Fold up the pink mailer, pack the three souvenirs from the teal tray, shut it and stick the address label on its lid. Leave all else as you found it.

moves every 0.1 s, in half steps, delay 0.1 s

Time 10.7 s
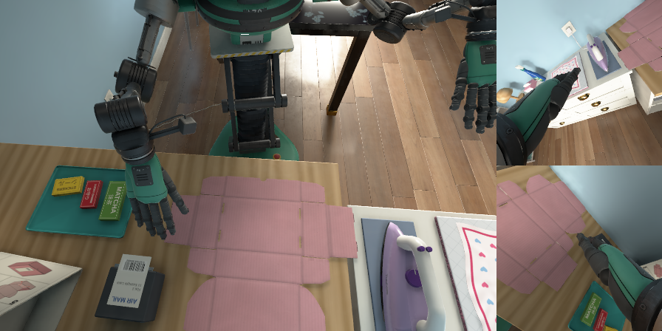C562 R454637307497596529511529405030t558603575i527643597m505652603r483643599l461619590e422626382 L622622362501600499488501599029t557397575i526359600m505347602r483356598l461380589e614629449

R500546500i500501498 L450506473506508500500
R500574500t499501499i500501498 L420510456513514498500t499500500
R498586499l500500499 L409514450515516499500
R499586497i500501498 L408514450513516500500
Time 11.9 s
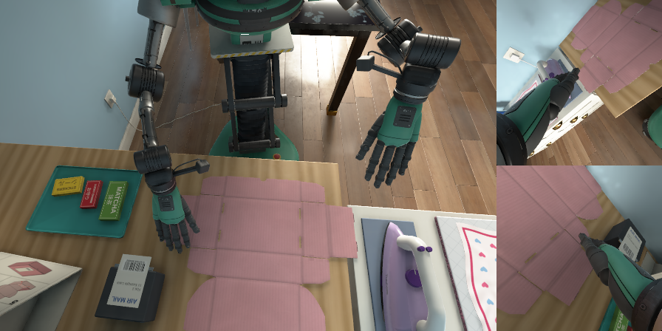C562 R454673307497596529510529405028t556604574i526641600m504653602r482645597l461620589e422638393 L572630335506596526519473595029t555396575i526359600m505347602r483356598l461380588e606621412

L461546433
R500500500 L480558427
L489566424
L492566423
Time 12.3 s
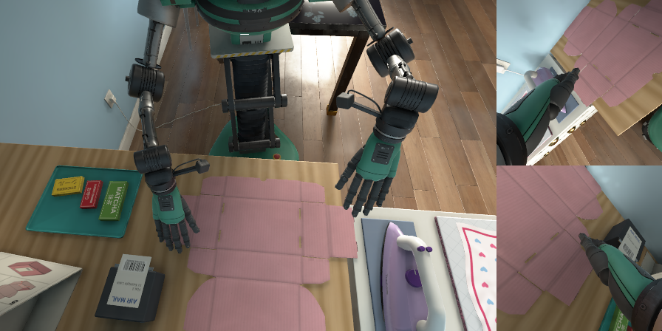C562 R454674307497596529510529405028t556604574i526641600m504653602r482645597l461621588e422638393 L564640320507595529523470593029t555396575i526359600m505347602r483356598l461379588e595620401

L494566421
L494568428
L496578441
L497586461
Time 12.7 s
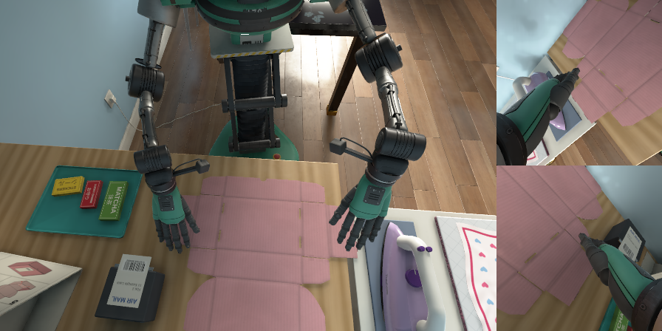C562 R454674307497596529510529405028t556604574i526641600m504653602r482645597l461621588e422638393 L562654304507595530523470593029t555396575i526359600m505347602r483356598l461379588e584618393

L500596481
L503586497
L504550501
L504516501498500499500
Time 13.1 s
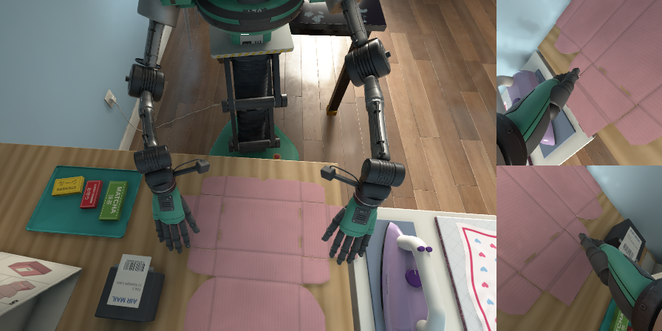C562 R454674307497596529510529405028t556604574i526641600m504653602r482645597l461621588e422638393 L562672300507595529523470593029t555396575i526359600m505347602r483356598l461379588e577620391

hold
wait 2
L500498500
hold
Le513486498
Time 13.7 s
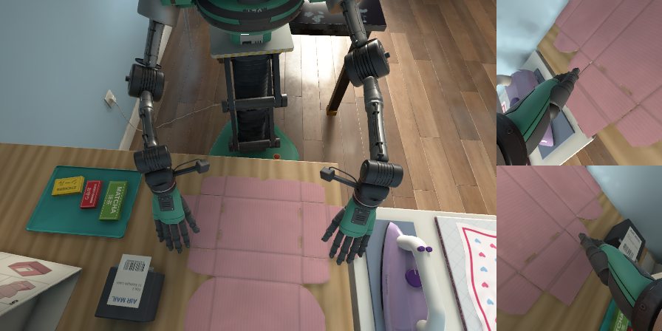C562 R454674307497596529510529405028t556604574i526641600m504653602r482645597l461621588e422638393 L562673300507596528523471593029t555396575i526359600m505347602r483356598l461379588e578621392

Le522476497
Le523474495
Le518476496
Le517478495
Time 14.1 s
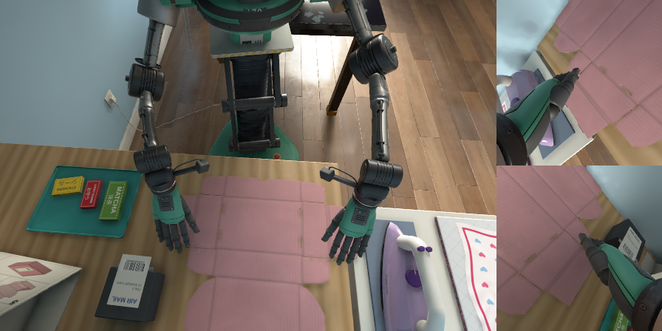C562 R454674307497596529510529405028t556604574i526641600m504653602r482645597l461621588e422638393 L562673300507596528523471593029t555396575i526359600m505347602r483356598l461379588e582616391

hold
hold
L500498500
hold
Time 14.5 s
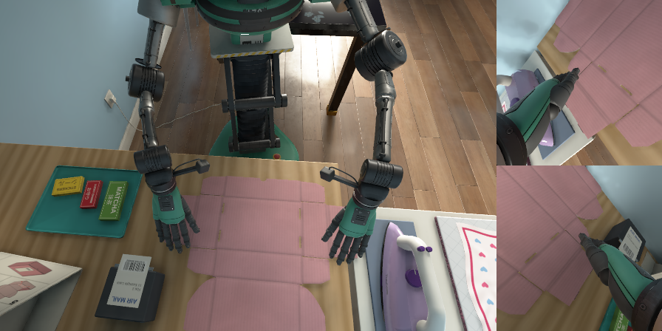C562 R454674307497596529510529405028t556604574i526641600m504653602r482645597l461621588e422638393 L562673300507596528523471593029t555396575i526359600m505347602r483356598l461379587e583614391

hold
R501524503 L496522499
R501548503 L492544497l500500499
R501550503 L494546498
R500534500 L498534499
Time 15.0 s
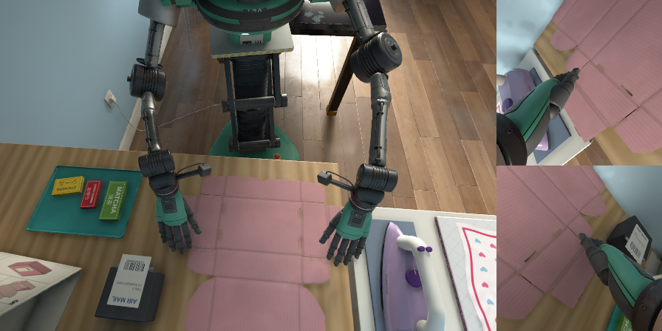C562 R454681307497596529510529405028t556604574i526641600m504653602r482645597l461621588e422640394 L561680299507596529523471593029t555396575i526359600m505347602r483356598l461380589e580616390

R500528500 L500526500l499497496
R499524502 L500522500
R500514500 L501516503
L501514503i500498497m500501501
